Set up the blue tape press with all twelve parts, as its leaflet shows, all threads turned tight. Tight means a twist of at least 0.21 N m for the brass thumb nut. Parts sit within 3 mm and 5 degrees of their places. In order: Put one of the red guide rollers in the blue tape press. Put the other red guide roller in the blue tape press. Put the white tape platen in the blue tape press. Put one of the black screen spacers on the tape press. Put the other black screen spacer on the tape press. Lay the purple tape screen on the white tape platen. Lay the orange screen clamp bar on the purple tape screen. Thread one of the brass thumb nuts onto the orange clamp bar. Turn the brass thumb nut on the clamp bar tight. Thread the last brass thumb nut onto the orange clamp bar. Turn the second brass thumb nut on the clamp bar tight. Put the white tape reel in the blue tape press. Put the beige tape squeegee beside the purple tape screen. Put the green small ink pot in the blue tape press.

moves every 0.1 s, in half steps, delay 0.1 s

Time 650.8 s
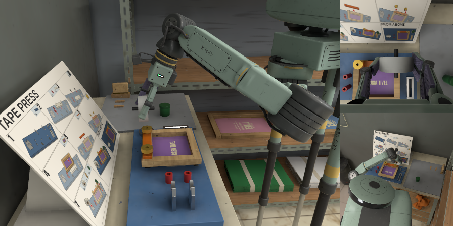C525 R481582432458591496491500600074e568561377

R542492402
R542492399
R542490399
R542490399e561526494
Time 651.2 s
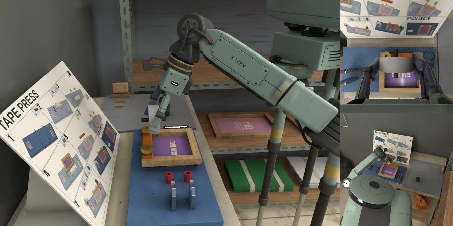C525 R490580410458591496491500600074e585567373

R542492402e557518498
R539494405e566496503
R537494409e561488506
R537498414
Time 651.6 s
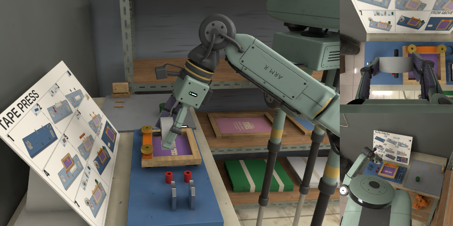C525 R499578388458591497491499600074e600570372

R534506420
R525516440
R518524458
R509524478
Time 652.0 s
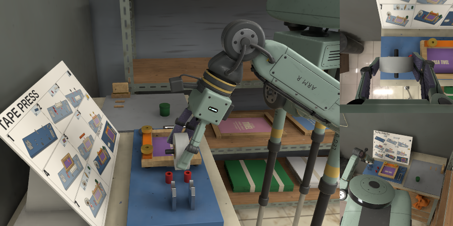C525 R506579371458591497491499600074e608572373

R502518493
R499510501
R499506501
R500504500
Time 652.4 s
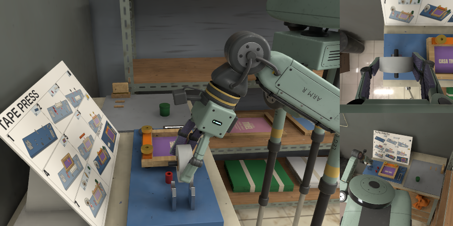C525 R507583368458591496491500600074e610575373

hold
hold
hold
R500502500500502497500
R500506500500502494500
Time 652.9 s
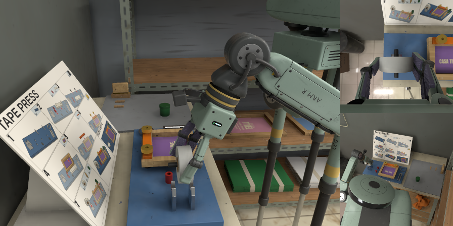C525 R507584368458591496490500600074e610575373

R500516500500500494500
R500526500
R500532500
R500534500
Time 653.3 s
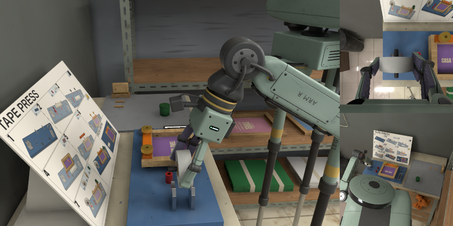C525 R507587368461592496491500600074e609576373

R500544500500502497500
R500538500
R507532502
R508526500
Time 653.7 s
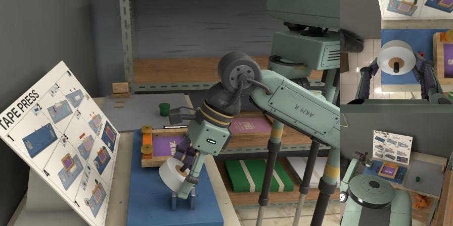C525 R506594368460592496492501600075e610580373

R508526500
R506528500
R506526500
hold
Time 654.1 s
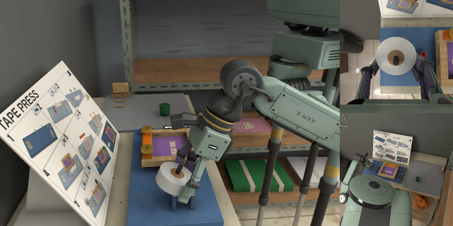C525 R506596368459591496492501600073e612582374

hold
R501504499
R501488499
R501470499
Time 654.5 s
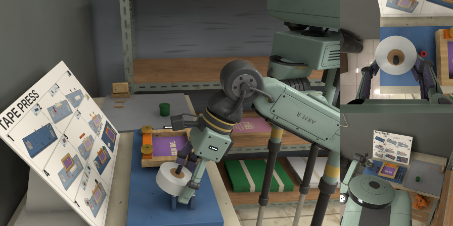C525 R507596368460591496492500600071e612582374

R501458501
R501460501
R500464500
R499466499
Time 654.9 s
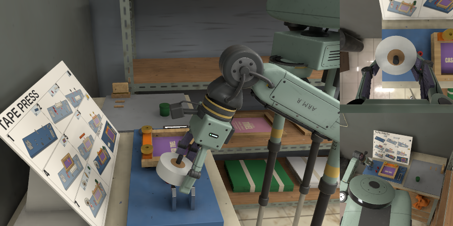C525 R507589368461592496492500600071e610576373

R500472500
R500484500
R500492500
hold
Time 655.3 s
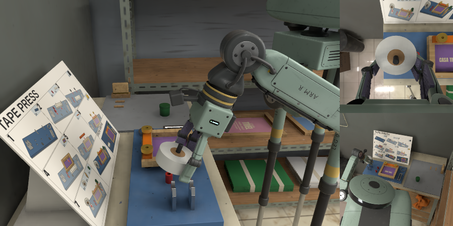C525 R507583368461592496492500600071e608573373

hold
hold
R497502500502500496500
R494504500502500490500
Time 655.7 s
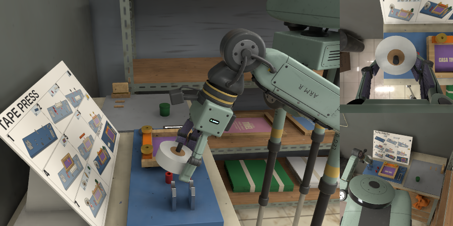C525 R507583368462592497492500600071e608572373

R489506500502500482500e466462499
R484508498502498473500e456438503
R482510498502498468500e446416510
R482510498502500465500e435424513
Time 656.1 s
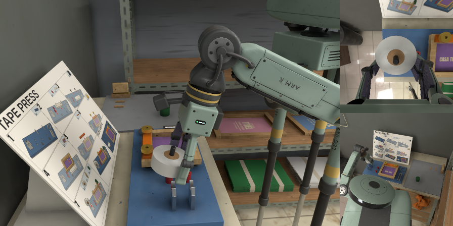C525 R504585368477597498491500600071e602564373

R482510498504500463500e423440515
R479512498504500463500e418444521
R479510498502498465500e413458522
R479508498502498465500
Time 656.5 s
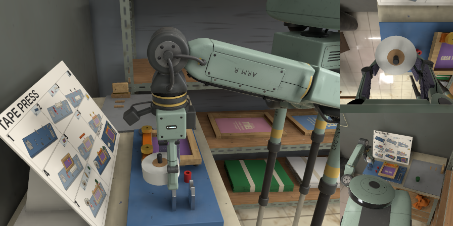C525 R500587367506600501491499600071e586550377

R479512498502500465500
R479518498502502462500e407480536
R480520500502500465500e408462549
R483518500501500469500e415464553
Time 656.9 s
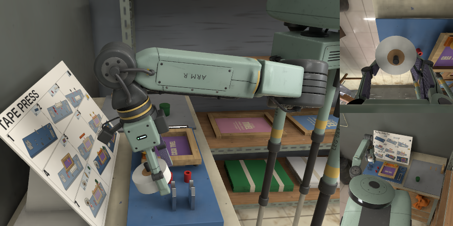C525 R495590367533594504491499600071e565546383

R487526498499500479500e437484538
R492534497499500487500e464504518
R497536497e486512503
R499532501e500512494
